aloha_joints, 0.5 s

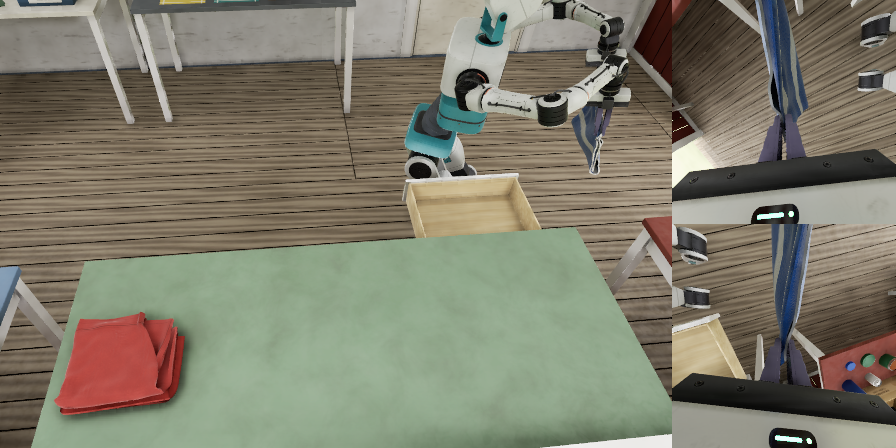R joints 112 33 -94 91 98 -92 -32, 527 -151 1019, 20 0 -98, 98 0 20, 10. L joints 107 27 -88 87 95 -95 -29, 529 115 1020, 20 0 -98, -98 -1 -20, 7. Torso joints 302. Base. Camera 46 -1796 2125, -19 63 -75, 95 31 1
[1.874, 0.477, -1.531, 1.526, 1.656, -1.657, -0.507, 0.05, 1.947, 0.575, -1.634, 1.580, 1.714, -1.600, -0.565, 0.08, 0.302, 0.000, 0.000, 0.000]

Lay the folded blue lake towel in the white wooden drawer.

[1.876, 0.474, -1.531, 1.525, 1.656, -1.658, -0.508, 0.04, 1.948, 0.575, -1.634, 1.579, 1.714, -1.602, -0.562, 0.04, 0.302, 0.000, 0.000, -0.303]
